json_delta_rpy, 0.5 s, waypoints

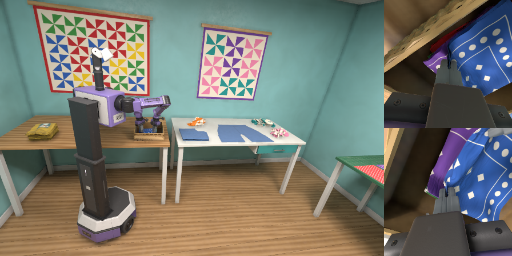R 498 -194 63, -4 13 -99, 24 96 12, 3. L 430 -91 65, 10 -9 -99, 98 -17 11, 4. Base. Camera -998 -1148 881, 86 31 -39, 38 -92 9

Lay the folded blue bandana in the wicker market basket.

{"right": {"position": {"x": -2.6, "y": -1.9, "z": -3.4}, "rotation": {"roll": 0.1, "pitch": -0.6, "yaw": 0.5}, "grip": 0.00}, "left": {"position": {"x": -3.4, "y": -2.3, "z": -3.9}, "rotation": {"roll": 0.5, "pitch": -0.3, "yaw": -0.8}, "grip": 0.06}}
